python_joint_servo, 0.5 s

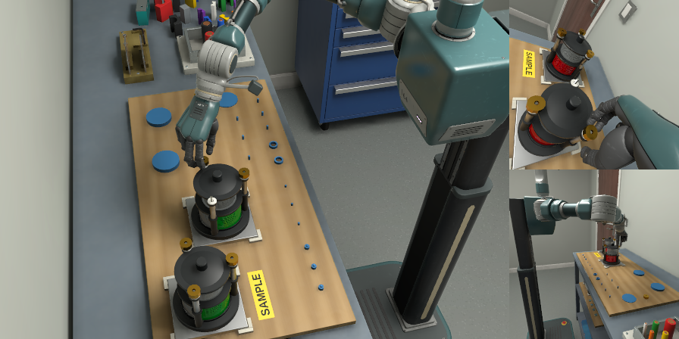R joints 94 52 -104 108 83 -42 9, 541 -86 180, 1 0 -100, 65 76 1, 31, tips 16 26 125, 25 72 126, 7 72 126, -10 40 66, -21 39 60. Torso joints 783. Base. Camera 628 812 1088, -15 -67 -73, -97 23 0
arm.servo_j([1.641, 0.906, -1.807, 1.878, 1.453, -0.739, 0.151])
arm.gripper.move(0.031)
arm.move_thumb(0.016, 0.026, 0.125)
arm.move_index(0.025, 0.072, 0.126)
arm.move_middle(0.007, 0.072, 0.126)
arm.move_ring(-0.010, 0.040, 0.066)
arm.move_little(-0.021, 0.039, 0.060)
torso.move(0.783)
base.move(0.000, 0.000, 0.000)

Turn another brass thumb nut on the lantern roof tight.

arm.servo_j([1.647, 0.836, -1.817, 1.837, 1.433, -0.735, 0.199])
arm.gripper.move(0.027)
arm.move_thumb(0.015, 0.026, 0.125)
arm.move_index(0.023, 0.068, 0.125)
arm.move_middle(0.006, 0.068, 0.125)
base.move(0.000, 0.000, -0.002)
